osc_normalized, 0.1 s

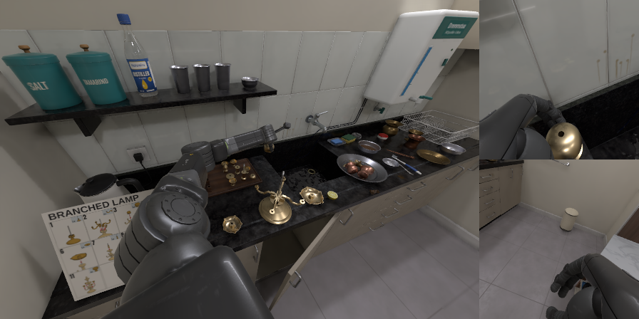R 97 -732 222, 9 32 -94, 96 -27 0, 19, tips 15 30 124, 23 64 125, 7 64 125, -10 40 66, -22 39 59. L 575 609 180, 42 3 -91, -25 -96 -14, 46, tips 15 -16 124, 24 -76 125, 6 -78 125, -10 -42 56, -22 -42 51. Base. Head 57 38. Camera 37 72 667, 43 66 -62, 84 -54 0

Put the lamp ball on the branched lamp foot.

[-0.003, 0.001, 0.001, 0.000, 0.000, 0.000, 0.60, 0.000, 0.000, 0.000, 0.000, 0.000, 0.000, 0.000, 0.000, 0.000, 0.000, 0.000, 0.000, 0.000, 0.000, 0.000, -0.067, -0.115, 0.077, -0.006, 0.006, -0.107, 0.36, 0.000, 0.000, 0.000, 0.000, 0.000, 0.000, 0.000, 0.000, 0.000, 0.000, 0.000, 0.000, 0.000, 0.000, 0.000, 0.000, 0.000, 0.000, 0.000, 0.000]
